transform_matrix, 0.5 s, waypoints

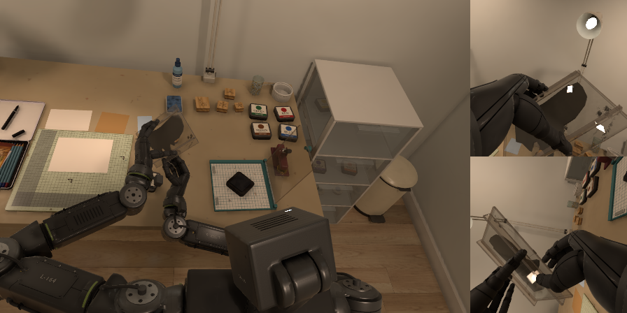R 519 190 189, 67 55 50, 71 -66 -23, 19, tips 12 23 104, 18 55 106, 3 54 105, -11 53 102, -24 53 92. L 543 204 255, 72 -66 -19, -65 -57 -51, 81, tips 12 10 103, 18 -90 104, 4 -90 105, -10 -91 101, -24 -83 89. Camera -82 160 979, 61 -16 -77, -6 -98 16
right matrix: -0.207 0.713 0.670 0.519 -0.511 -0.663 0.547 0.190 0.834 -0.229 0.501 0.189; gripper: 0.019; thumb: 0.012 0.023 0.104; index: 0.018 0.055 0.106; middle: 0.003 0.054 0.105; ring: -0.011 0.053 0.102; little: -0.024 0.053 0.092
left matrix: -0.225 -0.652 0.724 0.543 -0.492 -0.565 -0.662 0.204 0.841 -0.506 -0.194 0.255; gripper: 0.081; thumb: 0.012 0.010 0.103; index: 0.018 -0.090 0.104; middle: 0.004 -0.090 0.105; ring: -0.010 -0.091 0.101; little: -0.024 -0.083 0.089

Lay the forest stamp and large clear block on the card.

right matrix: -0.207 0.712 0.671 0.499 -0.511 -0.663 0.547 0.173 0.834 -0.230 0.501 0.174; gripper: 0.030; thumb: 0.012 0.017 0.104; index: 0.018 0.060 0.106; middle: 0.003 0.061 0.105; ring: -0.011 0.061 0.102; little: -0.023 0.063 0.092
left matrix: -0.213 -0.667 0.714 0.546 -0.514 -0.545 -0.662 0.213 0.831 -0.508 -0.227 0.249; gripper: 0.073; thumb: 0.014 -0.025 0.106; index: 0.017 -0.071 0.108; middle: 0.004 -0.078 0.106; ring: -0.010 -0.083 0.103
